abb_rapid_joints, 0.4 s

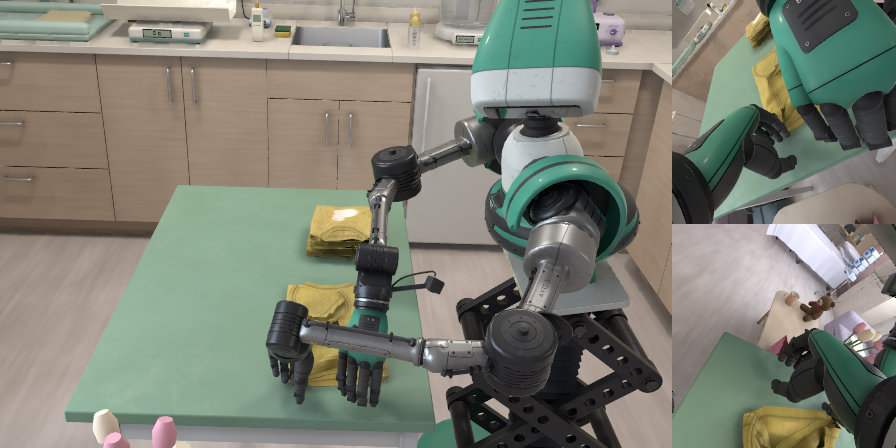R joints 87 -19 -91 67 72 -51 7, 374 333 31, 0 1 -100, 16 99 1, 30, tips 14 24 125, 21 69 125, 4 69 126, -13 70 122, -28 72 109. L joints 59 65 -49 85 109 -82 -78, 496 325 26, -1 1 -100, -3 100 1, 30, tips 15 -24 124, 21 -69 125, 4 -69 126, -12 -70 122, -27 -71 109. Torso joints 195. Base. Camera 439 1315 850, 0 -89 -46, -100 -2 3
T_ROB_R: MoveAbsJ [86.8,-18.7,-91.2,67.2,72.5,-50.7,7.0], vmax, fine, tool0;
T_ROB_R: g_MoveTo 30.1;
T_ROB_R: Set_thumb [14.4,24.2,124.7];
T_ROB_R: Set_index [21.0,69.4,125.4];
T_ROB_R: Set_middle [4.0,69.3,125.8];
T_ROB_R: Set_ring [-12.7,69.6,121.7];
T_ROB_R: Set_little [-28.0,71.8,109.3];
T_ROB_L: MoveAbsJ [58.8,64.9,-48.7,84.5,109.2,-81.9,-77.5], vmax, fine, tool0;
T_ROB_L: g_MoveTo 29.8;
T_ROB_L: Set_thumb [15.0,-24.5,124.4];
T_ROB_L: Set_index [20.8,-69.2,125.5];
T_ROB_L: Set_middle [3.7,-69.3,125.6];
T_ROB_L: Set_ring [-12.4,-70.0,121.6];
T_ROB_L: Set_little [-27.4,-71.4,109.4];
Set_torso [195.2];
Set_base [0.0,0.0,0.0];

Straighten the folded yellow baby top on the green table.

T_ROB_R: MoveAbsJ [90.2,-17.2,-91.5,75.1,61.8,-54.2,29.8], vmax, fine, tool0;
T_ROB_R: g_MoveTo 30.3;
T_ROB_R: Set_thumb [14.5,24.0,124.7];
T_ROB_R: Set_index [21.0,69.5,125.3];
T_ROB_R: Set_middle [4.0,69.3,125.7];
T_ROB_R: Set_ring [-12.7,69.5,121.4];
T_ROB_R: Set_little [-27.9,72.0,109.3];
T_ROB_L: MoveAbsJ [60.4,64.8,-48.1,84.4,109.2,-83.8,-76.4], vmax, fine, tool0;
T_ROB_L: g_MoveTo 30.4;
T_ROB_L: Set_thumb [15.0,-23.9,124.8];
T_ROB_L: Set_index [20.8,-69.3,125.5];
T_ROB_L: Set_ring [-12.4,-70.1,121.5];
T_ROB_L: Set_little [-27.3,-71.6,109.4];
